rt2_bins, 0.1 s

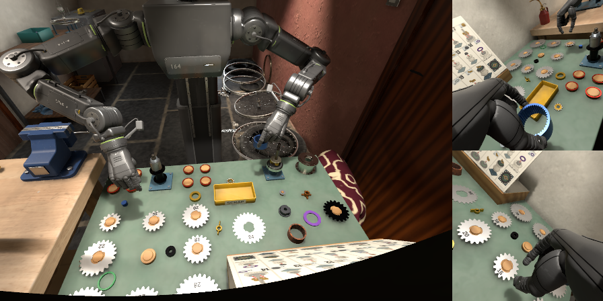R 470 -184 931, -3 12 -99, 97 26 1, 10, tips 13 23 105, 13 55 105, 5 37 62, -9 34 55, -18 33 50. L 352 209 962, -17 -29 -94, -86 50 0, 30, tips 13 -9 105, 13 -66 105, 5 -38 52, -9 -35 47, -18 -35 43. Base. Camera 886 23 1404, -74 9 -66, 12 99 0

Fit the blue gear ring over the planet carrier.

0 128 128 128 128 128 128 222 128 128 128 128 128 128 128 128 128 128 128 128 128 128 128 131 137 134 128 128 128 209 128 128 128 128 128 128 128 128 128 128 128 128 128 128 128 128 128 128
